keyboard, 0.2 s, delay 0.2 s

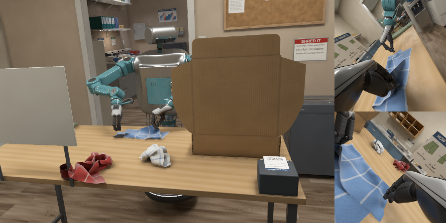R -307 500 1504, 0 98 -17, -2 -17 -98, 0, tips 12 54 122, 21 46 124, 2 50 125. L -87 499 1490, -17 98 -5, 94 17 29, 0, tips 15 -50 120, 22 -54 125, 5 -51 123. Base. Camera 536, -2 27 96, 100 7 0

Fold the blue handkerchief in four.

R> r1 thumb 0 0 -1
